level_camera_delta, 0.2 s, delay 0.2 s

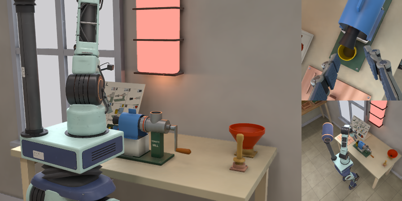R -197 361 1651, 34 94 6, 18 0 -98, 52. Base. Camera 573, 0 20 98, 100 1 0

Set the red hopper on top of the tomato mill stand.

R559425473500503500479 B500500500
